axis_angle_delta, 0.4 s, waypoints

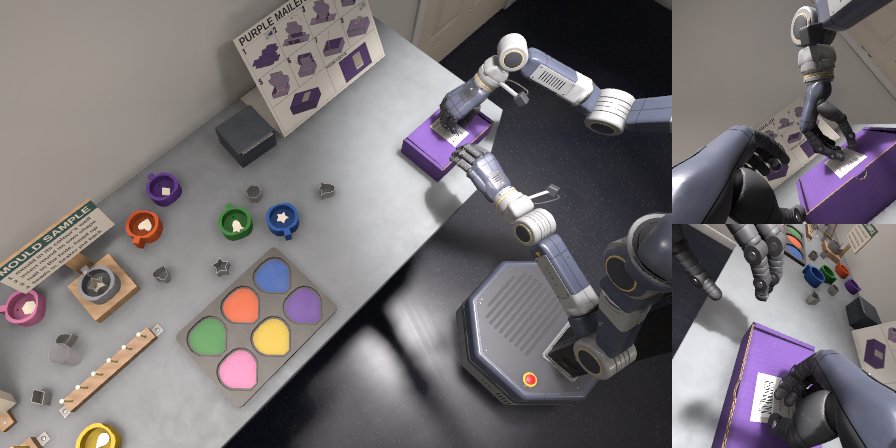R 569 1 86, -3 -10 -99, 35 93 -10, 15, tips 15 32 124, 21 62 126, 4 62 125, -13 63 121, -28 64 109. L 472 106 133, 69 -16 -71, -69 16 -71, 50, tips 15 -14 124, 21 -79 126, 4 -79 125, -13 -80 121, -27 -82 110. Base. Camera 267 780 1183, 28 -29 -92, -71 -70 1

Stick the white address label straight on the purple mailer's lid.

right position: -2.1 0.0 -0.9; gripper: 1.6; index: 0.0 0.0 0.0; middle: 0.0 0.0 0.0; ring: 0.0 0.0 0.0; little: 0.0 0.0 0.0
left position: -0.1 0.0 0.0; thumb: 0.0 0.0 0.0; index: 0.0 0.0 0.0; middle: 0.0 0.0 0.0; ring: 0.0 0.1 0.0; little: 0.0 0.1 0.0
base: 0.0 0.0 0.0
